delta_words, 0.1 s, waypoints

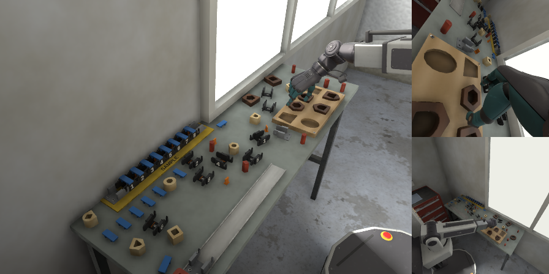R 363 714 1140, -10 97 22, -91 0 -42, 43, tips 15 5 122, 15 89 122, 6 36 83, -9 31 76, -18 32 66. Base. Camera 761, 0 62 79, 100 0 0

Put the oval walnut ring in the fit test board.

R right 35 up 36 away 67 tipnear 4 cw 11 tipright 1 open 1t500501500i500500500m501500504r500500501l500501503 B500500500
